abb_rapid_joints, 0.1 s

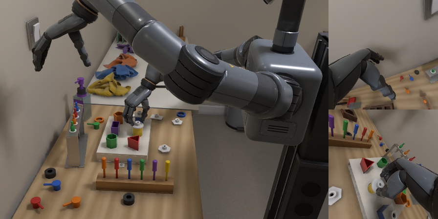R joints 25 62 -40 126 53 -59 16, 511 -136 117, 0 -1 -100, 72 70 -1, 36, tips 17 20 123, 26 73 124, 6 73 125, -13 40 66. L joints 100 67 -66 78 -104 90 -129, 639 200 462, 0 0 -100, -94 -34 0, 96, tips 17 13 122, 29 -106 123, 6 -107 125, -18 -107 121. Torso joints 652. Base. Camera 278 961 764, 10 -88 -47, -99 -14 6
T_ROB_R: MoveAbsJ [25.0,61.6,-39.9,126.3,53.0,-58.8,15.7], vmax, fine, tool0;
T_ROB_R: g_MoveTo 36.2;
T_ROB_R: Set_thumb [16.9,20.2,123.5];
T_ROB_R: Set_index [25.9,72.6,124.4];
T_ROB_R: Set_middle [5.6,73.1,124.8];
T_ROB_R: Set_ring [-13.1,40.0,66.2];
T_ROB_L: MoveAbsJ [100.1,67.0,-65.9,78.1,-104.2,90.4,-129.0], vmax, fine, tool0;
T_ROB_L: g_MoveTo 96.0;
T_ROB_L: Set_thumb [16.9,12.6,122.0];
T_ROB_L: Set_index [29.1,-106.0,123.5];
T_ROB_L: Set_middle [5.6,-106.9,124.6];
T_ROB_L: Set_ring [-18.0,-107.0,121.0];
Set_torso [652.0];
Set_base [0.0,0.0,0.0];

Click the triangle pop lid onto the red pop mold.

T_ROB_R: MoveAbsJ [25.5,64.5,-36.8,126.7,58.0,-59.3,13.8], vmax, fine, tool0;
T_ROB_R: g_MoveTo 36.0;
T_ROB_R: Set_thumb [16.8,20.4,123.5];
T_ROB_R: Set_index [25.7,72.7,124.4];
T_ROB_R: Set_middle [5.6,72.9,124.0];
T_ROB_R: Set_ring [-13.3,40.4,65.9];
T_ROB_L: MoveAbsJ [100.2,66.9,-65.9,78.1,-104.2,90.5,-128.9], vmax, fine, tool0;
Set_base [0.1,0.0,0.0];
